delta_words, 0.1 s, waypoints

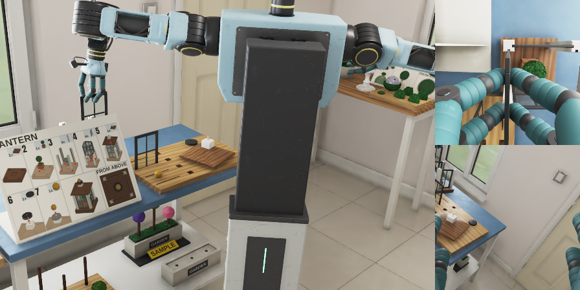R 509 432 1815, -94 12 33, 25 -43 87, 112, tips 19 -66 131, 19 66 131, -19 66 131, -19 -66 131. L -400 580 1649, -15 98 -14, -69 0 73, 0, tips 19 7 130, 19 -7 131, -19 -7 130, -19 7 131. Base. Camera 879, 2 41 91, 100 -5 0

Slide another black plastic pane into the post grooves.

R right 0 tipaway 0 L left 1 down 22 away 1 tipaway 0t500487494i500521488m500522487r500478487 B500500500
